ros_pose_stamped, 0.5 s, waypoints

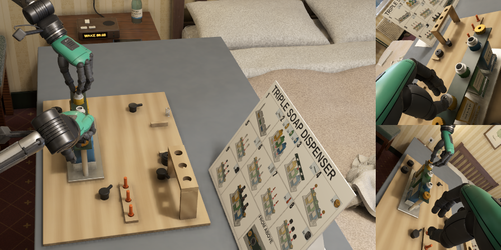R 472 -234 200, 13 26 -96, 16 95 28, 24, tips 15 28 125, 23 66 125, 7 67 125, -10 40 66, -22 39 60. L 496 96 159, 5 -7 -100, -77 64 -8, 10, tips 16 -32 125, 23 -56 125, 7 -59 127, -9 -40 63, -21 -39 57. Base. Camera 483 -1174 902, 20 80 -56, 98 -22 4
right_pose: {position: {x: 0.4724, y: -0.2342, z: 0.2004}, orientation: {x: 0.089, y: 0.985, z: 0.137, w: 0.055}}
right_gripper: {position: 0.0236}
right_thumb: {thumb_x: 0.0146, thumb_y: 0.0277, thumb_z: 0.1247}
right_index: {index_x: 0.0233, index_y: 0.0661, index_z: 0.1255}
right_middle: {middle_x: 0.0068, middle_y: 0.0665, middle_z: 0.1252}
right_ring: {ring_x: -0.0102, ring_y: 0.0400, ring_z: 0.0658}
right_little: {little_x: -0.0217, little_y: 0.0391, little_z: 0.0599}
left_pose: {position: {x: 0.4959, y: 0.0959, z: 0.1593}, orientation: {x: -0.425, y: 0.904, z: -0.042, w: 0.008}}
left_gripper: {position: 0.0104}
left_thumb: {thumb_x: 0.0156, thumb_y: -0.0319, thumb_z: 0.1249}
left_index: {index_x: 0.0230, index_y: -0.0560, index_z: 0.1248}
left_middle: {middle_x: 0.0070, middle_y: -0.0586, middle_z: 0.1267}
left_ring: {ring_x: -0.0095, ring_y: -0.0404, ring_z: 0.0630}
left_little: {little_x: -0.0213, little_y: -0.0393, little_z: 0.0571}
base: {forward: 0.0000, left: 0.0000, turn_left: 0.000}

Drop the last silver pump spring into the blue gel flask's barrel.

right_pose: {position: {x: 0.4725, y: -0.2342, z: 0.2004}, orientation: {x: 0.089, y: 0.985, z: 0.137, w: 0.055}}
right_gripper: {position: 0.0235}
right_thumb: {thumb_x: 0.0146, thumb_y: 0.0278, thumb_z: 0.1247}
right_index: {index_x: 0.0233, index_y: 0.0658, index_z: 0.1255}
right_middle: {middle_x: 0.0068, middle_y: 0.0663, middle_z: 0.1252}
right_ring: {ring_x: -0.0102, ring_y: 0.0399, ring_z: 0.0658}
right_little: {little_x: -0.0215, little_y: 0.0393, little_z: 0.0595}
left_gripper: {position: 0.0209}
left_thumb: {thumb_x: 0.0155, thumb_y: -0.0281, thumb_z: 0.1249}
left_index: {index_x: 0.0240, index_y: -0.0644, index_z: 0.1258}
left_middle: {middle_x: 0.0060, middle_y: -0.0647, middle_z: 0.1254}
left_ring: {ring_x: -0.0094, ring_y: -0.0403, ring_z: 0.0660}
left_little: {little_x: -0.0213, little_y: -0.0393, little_z: 0.0591}
base: {forward: -0.0001, left: -0.0002, turn_left: 0.000}
